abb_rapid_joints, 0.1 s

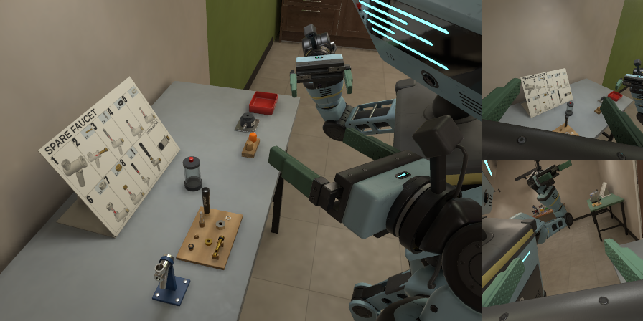R joints 68 26 -9 125 -60 76 -10, 336 -87 404, -24 97 -7, 96 23 -14, 110. L joints 69 66 39 134 -72 85 18, 285 326 537, 80 -60 -7, -60 -79 -14, 110. Torso joints 452. Base. Camera 254 688 795, 26 -74 -62, -94 -34 1
T_ROB_R: MoveAbsJ [67.8,25.7,-9.1,124.8,-60.0,76.3,-9.8], vmax, fine, tool0;
T_ROB_R: g_MoveTo 110.0;
T_ROB_L: MoveAbsJ [69.3,65.6,38.6,134.0,-72.4,84.9,18.3], vmax, fine, tool0;
T_ROB_L: g_MoveTo 110.0;
Set_torso [452.4];
Set_base [0.0,0.0,0.0];

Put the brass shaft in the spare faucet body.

T_ROB_R: MoveAbsJ [67.7,25.8,-9.0,124.9,-59.9,76.3,-9.8], vmax, fine, tool0;
T_ROB_L: MoveAbsJ [69.4,65.7,38.5,134.0,-72.4,84.8,18.3], vmax, fine, tool0;
Set_base [13.2,33.5,2.6];
